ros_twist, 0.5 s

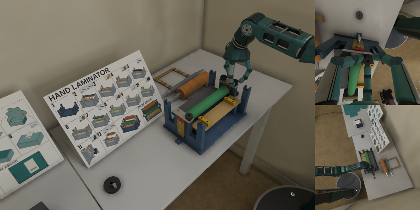R 230 -470 156, -1 15 -99, -9 98 15, 28, tips 0 -20 150, 20 11 152, -20 12 153. Base. Camera 741 139 695, -20 -72 -66, -94 33 -7

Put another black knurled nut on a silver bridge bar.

twist: {linear: {x: -0.002, y: -0.001, z: 0.001}, angular: {x: 0.00, y: 0.01, z: 0.06}}
gripper: {position: 0.033}
thumb: {thumb_x: 0.000, thumb_y: -0.008, thumb_z: 0.004}
index: {index_x: 0.003, index_y: 0.003, index_z: 0.000}
middle: {middle_x: -0.004, middle_y: 0.002, middle_z: 0.000}
cmd_vel: {linear: {x: 0.000, y: 0.000}, angular: {z: 0.000}}
